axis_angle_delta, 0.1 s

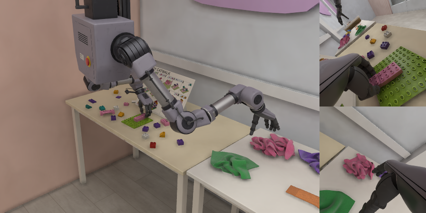R 593 -425 195, 0 0 -100, 100 0 0, 96, tips 15 -12 123, 26 105 124, 5 106 125, -16 106 122, -40 102 103. L 383 336 11, 1 0 -100, -21 98 0, 25, tips 15 -25 124, 22 -66 125, 5 -65 126, -12 -43 56, -28 -40 51. Base. Camera -503 -1320 910, 47 78 -41, 86 -51 1

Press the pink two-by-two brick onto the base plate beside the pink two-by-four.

right position: 0.0 0.0 0.0
left position: -0.2 0.0 -0.7; rotation: 0.48 0.43 0.76 0.1; gripper: 1.1; thumb: 0.4 -3.6 -1.4; index: -0.1 1.8 -0.6; middle: 0.0 2.0 -0.9; ring: 0.0 0.0 0.0; little: 0.0 0.1 0.0
base: 0.0 0.0 0.0
